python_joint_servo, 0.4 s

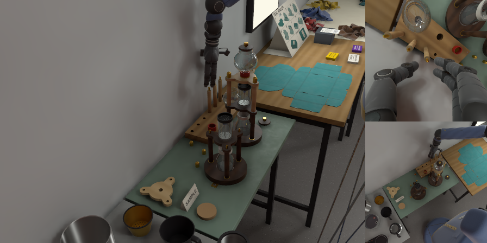R joints 91 42 -119 87 -56 2 17, 837 -325 167, 7 9 -99, -48 87 5, 35, tips 0 -29 177, 15 28 178, -15 28 178. Torso joints 933. Base. Camera 163 998 946, 44 -70 -56, -87 -50 -7
arm.servo_j([1.585, 0.734, -2.070, 1.523, -0.970, 0.040, 0.294])
arm.gripper.move(0.035)
arm.move_thumb(0.000, -0.029, 0.177)
arm.move_index(0.015, 0.028, 0.178)
arm.move_middle(-0.015, 0.028, 0.178)
torso.move(0.933)
base.move(0.000, 0.000, 0.000)

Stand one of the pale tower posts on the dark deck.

arm.servo_j([1.540, 0.713, -2.084, 1.483, -0.925, 0.030, 0.280])
arm.gripper.move(0.020)
arm.move_thumb(0.000, -0.021, 0.177)
arm.move_index(0.015, 0.019, 0.178)
arm.move_middle(-0.015, 0.020, 0.178)
torso.move(0.932)
